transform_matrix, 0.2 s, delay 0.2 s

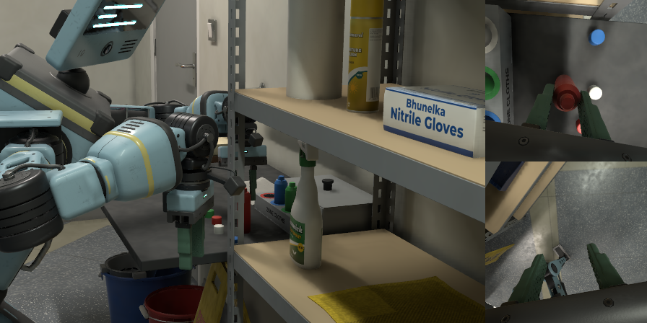R 342 -428 135, 1 -1 -100, -42 -91 0, 55. L 531 92 90, 0 -23 -97, -100 0 0, 32. Base. Camera 197 -1641 576, 18 96 -22, 98 -19 1
right matrix: 0.906 -0.422 0.007 0.342 -0.422 -0.906 -0.005 -0.428 0.008 0.002 -1.000 0.135; gripper: 0.055
left matrix: -0.003 -1.000 0.002 0.531 -0.974 0.003 -0.226 0.092 0.226 -0.003 -0.974 0.090; gripper: 0.032
base: 0.000 0.000 0.000

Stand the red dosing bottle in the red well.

right matrix: 0.906 -0.422 0.007 0.342 -0.422 -0.906 -0.006 -0.428 0.008 0.002 -1.000 0.135
left matrix: -0.004 -1.000 0.002 0.530 -0.974 0.003 -0.227 0.091 0.227 -0.003 -0.974 0.110; gripper: 0.029
